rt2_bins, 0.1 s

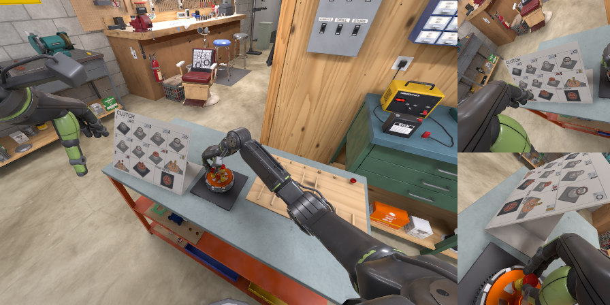R 593 -59 117, 1 1 -100, 66 75 1, 13, tips 15 32 124, 24 58 126, 6 63 125, -10 43 56, -22 41 51. L 424 194 426, 0 -1 -100, -100 0 0, 96, tips 15 12 123, 21 -106 124, 4 -106 125, -13 -107 122, -28 -104 102. Base. Camera 105 -17 657, 72 -17 -67, -22 -97 0

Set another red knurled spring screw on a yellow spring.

0 128 128 128 128 128 108 254 128 131 127 128 126 127 128 126 127 128 128 128 128 128 128 128 128 128 128 128 128 0 128 128 128 128 128 128 128 128 128 128 128 128 128 128 128 128 128 128
